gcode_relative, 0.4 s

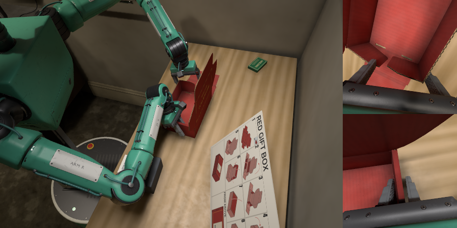R 576 -23 31, 43 -28 -86, -35 -93 13, 25. L 607 224 64, 23 -4 -97, -95 18 -23, 101. Base. Camera 618 -582 905, -9 59 -80, 100 3 -8

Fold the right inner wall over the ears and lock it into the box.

T1 G91 G1 X-1.2 Y-1.6 Z-8.1 A-1.9 B0.8 C0.1 S0.4
T2 G91 G1 X-0.2 Y0.3 Z0.1 A0.0 B0.0 C0.0 S100.9
